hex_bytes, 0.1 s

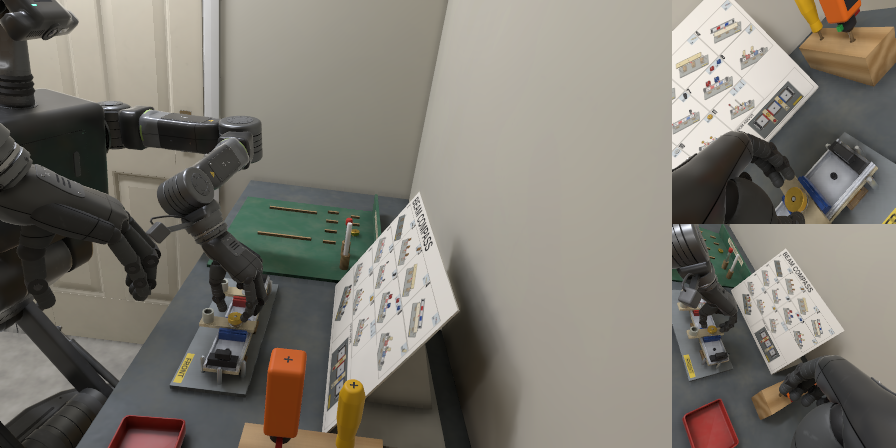R -219 281 387, 0 100 0, 84 0 54, 64, tips 14 7 124, 21 86 126, 4 87 126, -13 87 122, -27 89 109. L -126 502 663, 0 100 -1, -95 0 30, 32, tips 15 -23 125, 24 -70 125, 7 -71 125, -10 -40 66, -21 -40 59. Base. Camera 593, 5 43 90, 99 -11 0

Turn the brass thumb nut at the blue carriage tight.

7FB7F98028008008005548008008008008008008008008008008008008008008007FE80383D7FB7F86B7AA6800800800800800800800800800800800800800800800800800800
